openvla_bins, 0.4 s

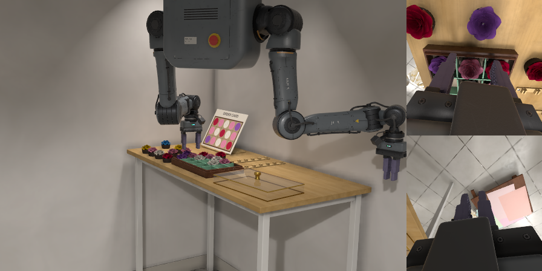R 639 139 1730, -1 99 17, 67 13 -73, 16. L -58 52 2393, -2 99 16, 91 -5 40, 60. Base. Camera 1299, 1 -99 -16

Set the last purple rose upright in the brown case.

128 128 128 128 128 128 43 117 124 163 130 105 123 162 128 128 128
